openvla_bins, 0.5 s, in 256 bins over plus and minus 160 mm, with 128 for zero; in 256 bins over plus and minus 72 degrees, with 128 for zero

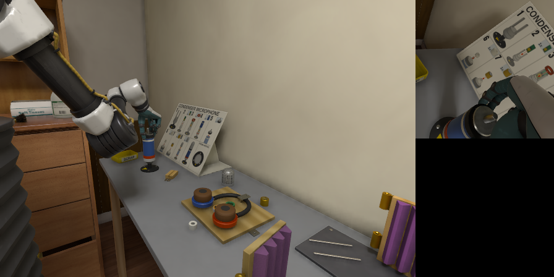R -259 -15 978, -3 97 26, 33 -24 91, 45, tips 15 17 124, 24 76 125, 7 77 125, -9 40 60, -21 40 54. Base. Camera 402, 2 -97 -26

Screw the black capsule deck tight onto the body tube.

128 128 128 126 224 154 81 128 128 128 128 128 128 128 128 128 128 129 126 128 129 126 128 128 128
